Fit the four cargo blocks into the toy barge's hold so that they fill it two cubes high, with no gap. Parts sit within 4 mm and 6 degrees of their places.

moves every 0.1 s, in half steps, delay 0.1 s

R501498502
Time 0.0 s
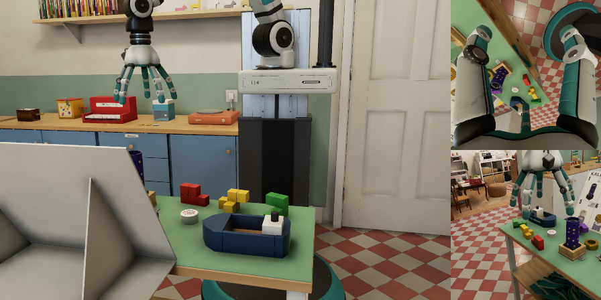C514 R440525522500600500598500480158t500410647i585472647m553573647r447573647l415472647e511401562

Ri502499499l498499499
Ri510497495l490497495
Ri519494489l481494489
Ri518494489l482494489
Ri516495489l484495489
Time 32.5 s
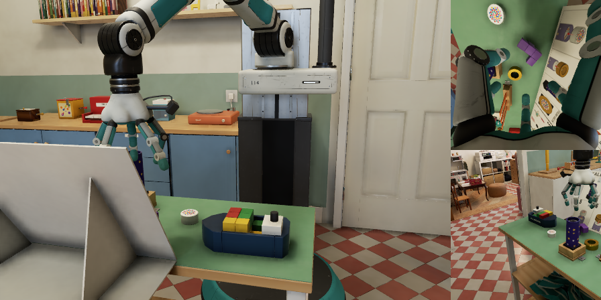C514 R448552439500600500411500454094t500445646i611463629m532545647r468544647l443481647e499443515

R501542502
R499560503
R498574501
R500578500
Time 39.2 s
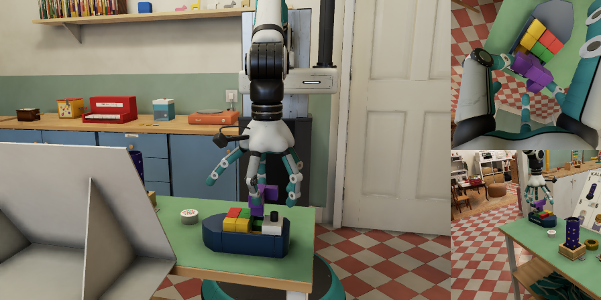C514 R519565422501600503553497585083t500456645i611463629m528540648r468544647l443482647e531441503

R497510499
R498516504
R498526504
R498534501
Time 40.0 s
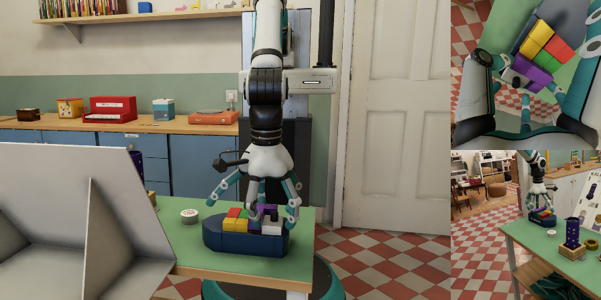C514 R519577422501600505553495585083t500456645i611463629m528540648r468544647l443482647e531451499

R498510501
hold
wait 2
Rt500486501m506508501r498504500
Rt500484501
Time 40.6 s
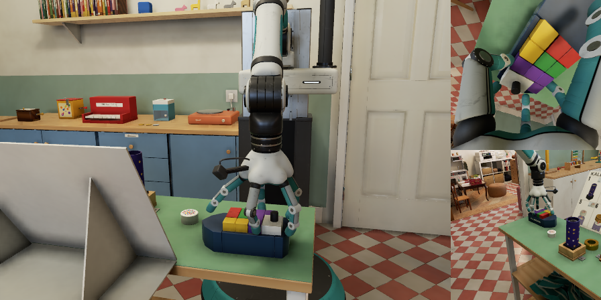C514 R519579422501600505553495585083t500456645i611463629m528540648r468544647l443482647e530453498

Rt500483501m506509500
R499498503t500492500m503505499
Rt500499500m502502498
Rt500502500
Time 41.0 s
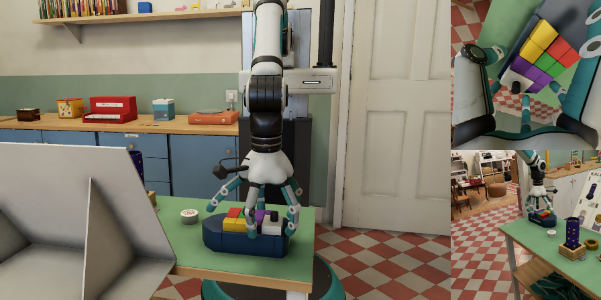C514 R519579422501600505553495585104t500439646i611463629m534549649r466548647l443482647e530453498

Rm500499499
Rt500502500m500499499
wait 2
R499484503t500501500
R499466503
R498440501
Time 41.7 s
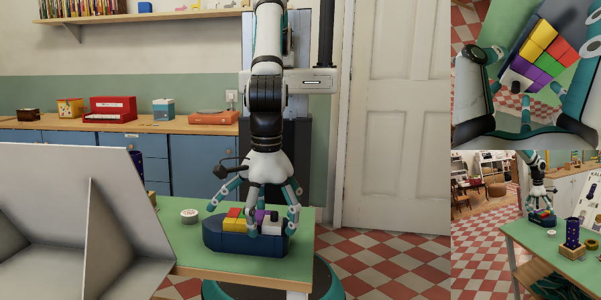C514 R519578422501600505553495585102t500442646i611463629m535548647r466548647l443482647e530452499

R499422503
R499410503
R498414501
R497434502
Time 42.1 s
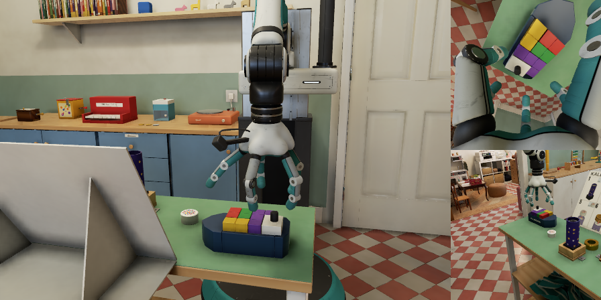C514 R519563422501600504553496585102t500442646i611463629m535548647r466548647l443482647e531442503

R498456504502500499500
R499478503
hold
hold
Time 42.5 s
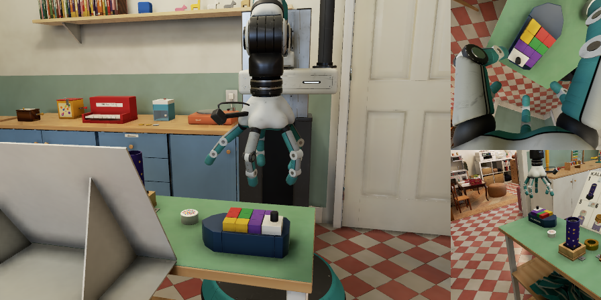C514 R519553422501600505553495585102t500442646i611463629m535548647r466548647l443482647e531437505

hold
hold
hold
hold
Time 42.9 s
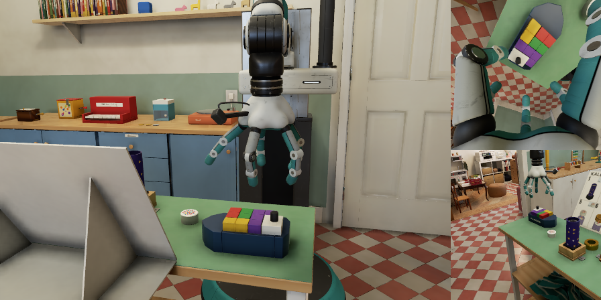C514 R519553422501600505553495585102t500442646i611463629m535548647r466548647l443482647e532437505

hold
hold
hold
hold
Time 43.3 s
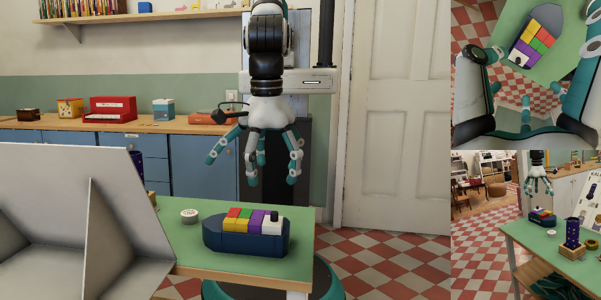C514 R519553422501600505553495585102t500442646i611463629m535548647r466548647l443482647e532437505

done
